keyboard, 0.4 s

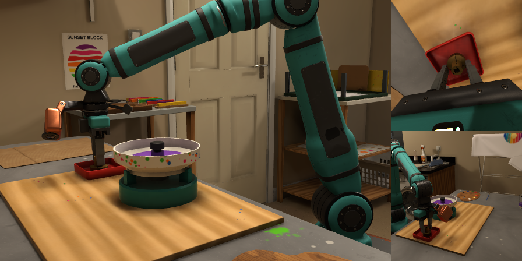R -268 264 1065, 0 100 0, 42 0 -91, 42. Camera 316, 0 18 98, 100 2 0

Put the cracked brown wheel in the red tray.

> d5 r82 z67
